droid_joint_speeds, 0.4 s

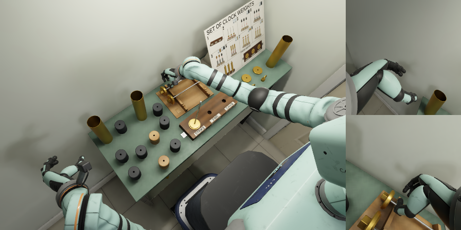R joints 45 16 -20 64 41 -67 51, 635 -128 68, 1 27 -96, 100 -6 -1, 10, tips 15 24 90, 14 56 92, 5 36 62. L joints 22 17 27 136 58 -121 106, 468 353 322, 63 -44 -64, -57 -82 0, 58, tips 13 -4 104, 20 -74 106, 6 -74 105. Torso joints 281. Base. Camera 186 235 866, 34 -31 -89, -65 -76 2

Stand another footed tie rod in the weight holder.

[-0.02, -0.01, -0.01, -0.05, 0.00, 0.10, -0.06, 0.87, 0.000, 0.000, 0.000, 0.000, 0.000, 0.000, 0.000, 0.000, 0.000, 0.00, 0.00, 0.00, 0.00, 0.00, 0.00, 0.00, 0.28, 0.000, 0.000, 0.000, 0.000, 0.000, 0.000, 0.000, 0.000, 0.000, 0.000, 0.000, 0.000, 0.000]
